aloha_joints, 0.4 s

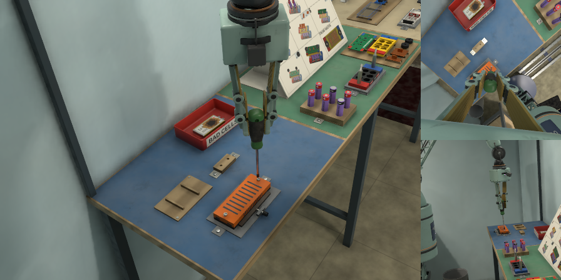R joints 1 31 129 -1 21 50, 608 -16 202, 0 0 -100, -78 -63 0, 31. Torso joints 220. Base. Camera 186 601 771, 52 -58 -63, -78 -61 -8
[0.026, 0.535, 2.246, -0.012, 0.362, 0.872, 0.17, 0.220, 0.000, 0.000, 0.000]

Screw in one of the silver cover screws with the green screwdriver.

[0.029, 0.532, 2.255, -0.009, 0.352, 0.210, 0.00, 0.220, 0.000, 0.000, 0.000]
